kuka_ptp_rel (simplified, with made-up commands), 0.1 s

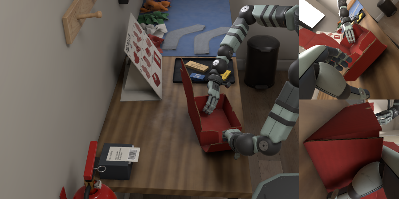R joints 76 51 68 104 4 -7 -152, 487 -78 29, 52 29 -80, -16 96 24, 70, tips 12 -2 105, 18 80 105, 3 81 105, -10 81 102. L joints 129 38 -22 97 -58 -40 -90, 425 290 125, 6 -29 -95, -15 94 -30, 60, tips 12 -3 105, 18 -75 105, 3 -75 106, -11 -76 102. Torso joints 715. Base. Camera 633 1405 1105, 5 -82 -57, -100 -3 -5

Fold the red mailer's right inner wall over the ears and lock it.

R: GRIP(69.4)
L: PTP_REL {A1 2.09, A2 -4.98, A3 -0.06, A4 4.78, A5 2.18, A6 5.17, A7 -0.99}
L: GRIP(59.8)
